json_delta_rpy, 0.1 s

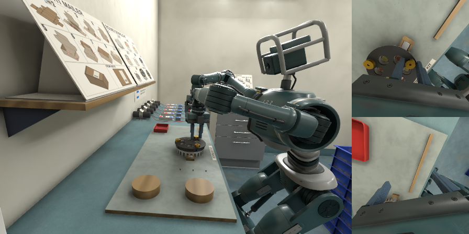R 396 -259 132, 0 0 -100, -87 -50 0, 110. L 396 -48 73, 1 0 -100, -96 -28 -1, 31. Base. Camera 455 828 392, 5 -97 -25, -100 -6 3

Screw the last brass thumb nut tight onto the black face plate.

{"left": {"rotation": {"roll": 0.0, "pitch": 0.0, "yaw": 11.6}}}
